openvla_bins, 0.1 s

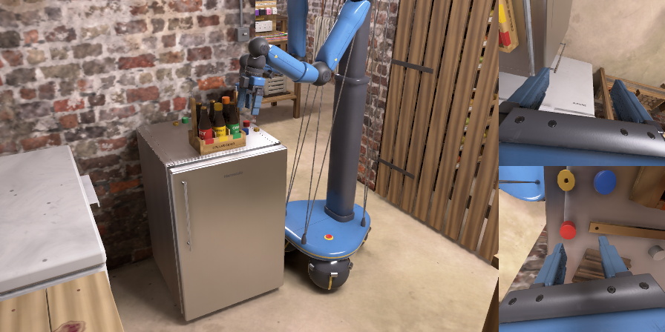R -29 -289 2108, -9 88 46, -69 28 -67, 50. L -7 -218 1617, -18 93 32, 52 37 -77, 94. Base. Camera 1626, -1 -90 -44

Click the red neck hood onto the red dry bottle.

131 136 136 132 122 128 137 128 128 128 128 128 128 255 128 128 128
